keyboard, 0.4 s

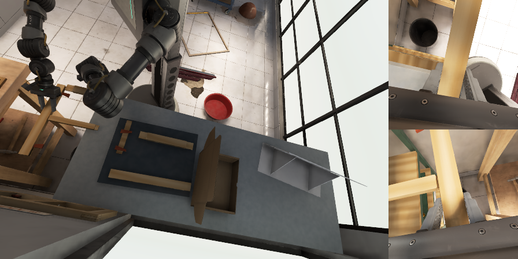R -559 933 457, -9 80 -59, -99 0 14, 40. L -347 936 575, -30 95 5, 15 0 99, 39. Base. Camera 1803, 20 90 39, 98 -21 0

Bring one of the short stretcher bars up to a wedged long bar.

R> f1 x40 L> a3 x10
